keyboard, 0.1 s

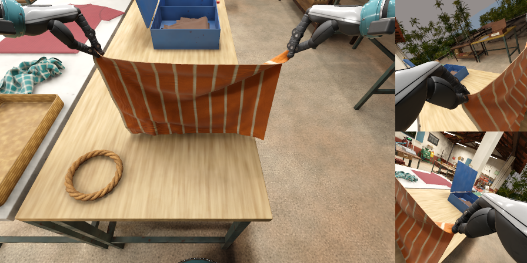R 220 243 427, -40 90 15, -37 -31 87, 0, tips 11 50 122, 20 39 121, 3 51 127. L -237 243 428, 40 90 15, -37 31 -87, 0, tips 13 -43 123, 21 -48 125, 4 -46 125. Base. Head 0 52. Camera 563, 0 79 61, 100 0 0

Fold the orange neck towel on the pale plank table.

R> f5 w3 L> f6 w3
